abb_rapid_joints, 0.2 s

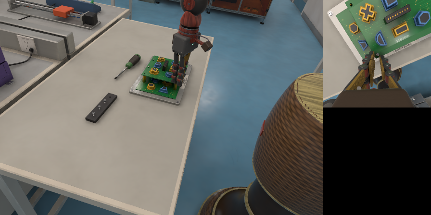R joints 3 17 38 98 -1 27 11, 539 -31 71, 0 -1 -100, -24 -97 0, 13. Torso joints 261. Camera 335 660 531, 27 -71 -65, -90 -43 11
MoveAbsJ [3.3,17.3,37.5,97.8,-0.7,26.8,11.3], vmax, fine, tool0;
g_MoveTo 13.1;
Set_torso [260.7];

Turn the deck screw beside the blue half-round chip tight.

MoveAbsJ [4.2,16.4,37.9,99.0,0.0,26.3,9.6], vmax, fine, tool0;
g_MoveTo 13.0;
